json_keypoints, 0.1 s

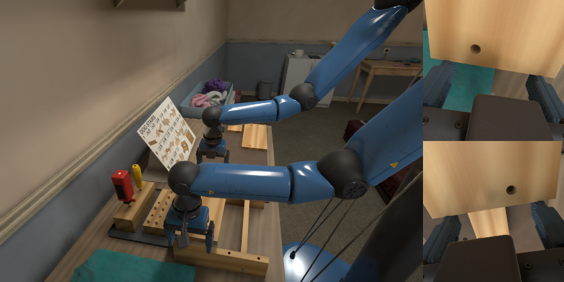R 587 -52 147, 0 -2 -100, 100 0 0, 94. L 585 276 148, 0 2 -100, -100 0 0, 94. Base. Camera 461 609 681, 17 -84 -52, -98 -19 0
{"right": {"points": [587.2, -49.7, 267.0, 529.8, -52.3, 147.3, 643.5, -52.1, 146.8]}, "left": {"points": [586.0, 273.8, 268.2, 528.5, 275.5, 148.4, 642.5, 276.0, 147.9]}, "base": [0.0, 0.0, 0.000]}

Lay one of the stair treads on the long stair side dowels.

{"right": {"points": [586.2, -46.7, 269.6, 529.6, -46.7, 149.5, 643.2, -45.5, 149.7]}, "left": {"points": [585.2, 269.1, 269.3, 527.5, 269.2, 149.7, 641.4, 270.4, 149.0]}, "base": [0.1, -0.1, 0.000]}
